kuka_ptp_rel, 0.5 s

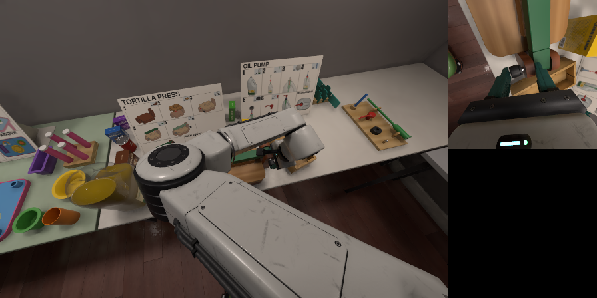R joints -47 73 114 114 -49 -72 13, 710 -77 130, 26 -1 -96, 96 -3 26, 52. Torso joints 518. Base. Camera 506 179 682, 47 -12 -87, -25 -97 0

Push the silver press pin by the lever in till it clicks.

PTP_REL {A1 0.28, A2 0.08, A3 -0.51, A4 -0.85, A5 -0.69, A6 0.06, A7 0.41}
GRIP(37.7)
